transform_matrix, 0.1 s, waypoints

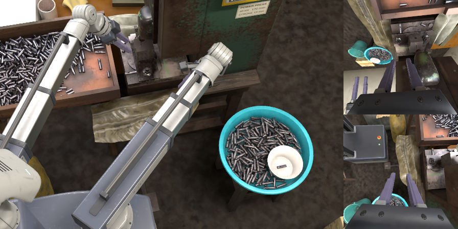R 450 -493 872, 6 42 -91, 99 -14 0, 31. L 662 -342 886, 0 -53 -85, 100 0 0, 31. Camera -308 -213 2331, 42 -14 -90, -23 -97 4
right matrix: 0.132 0.990 0.058 0.450 0.897 -0.144 0.418 -0.493 0.422 -0.003 -0.906 0.872; gripper: 0.031
left matrix: -0.002 1.000 0.000 0.662 0.847 0.002 -0.531 -0.342 -0.531 -0.001 -0.847 0.886; gripper: 0.031

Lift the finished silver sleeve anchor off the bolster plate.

right matrix: 0.130 0.990 0.055 0.450 0.898 -0.141 0.416 -0.493 0.420 -0.004 -0.908 0.857
left matrix: -0.015 1.000 0.009 0.662 0.850 0.017 -0.526 -0.342 -0.526 0.000 -0.850 0.871
